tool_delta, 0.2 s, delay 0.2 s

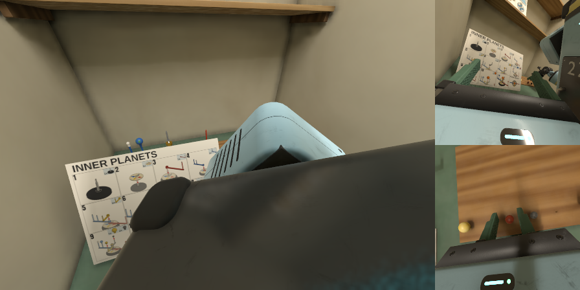R 221 484 523, -19 76 62, 95 -2 32, 40. L -183 371 -52, 2 -29 96, 98 -18 -7, 110. Base. Head -80 37. Camera 551, 0 60 80, 100 0 0

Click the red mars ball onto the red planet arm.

R494500507500500500500 L500500500 B500500500
